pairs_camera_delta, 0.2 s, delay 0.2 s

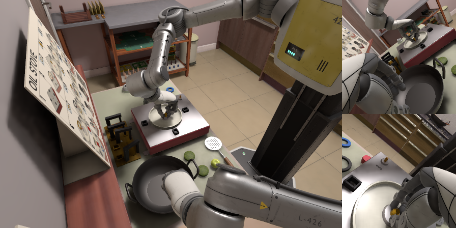R -23 -2 884, -1 72 69, 87 -33 36, 9, tips 16 36 134, 26 62 135, 7 61 136, -11 43 71. L 22 219 553, -10 58 81, 42 76 -49, 26, tips 15 -30 134, 25 -71 135, 7 -72 135, -11 -43 71. Base. Camera 699, 1 -72 -69

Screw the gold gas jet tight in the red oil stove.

R: position x=+0 y=+0 z=+0 rotation rx=-0.6 ry=+25.6 rz=+25.1 grip=-9 thumb thumb_x=+1 thumb_y=+16 thumb_z=-5 index index_x=-2 index_y=-9 index_z=-3 middle middle_x=+0 middle_y=-7 middle_z=-4 ring ring_x=+0 ring_y=+0 ring_z=-5 | L: position x=+0 y=+0 z=+0 rotation rx=-0.1 ry=+0.0 rz=+0.0 grip=+1 thumb thumb_x=+0 thumb_y=+0 thumb_z=+0 index index_x=+0 index_y=+0 index_z=+0 middle middle_x=+0 middle_y=+0 middle_z=+0 ring ring_x=+0 ring_y=+0 ring_z=+0 | base forward=+0 left=+0 turn_left=+0.0
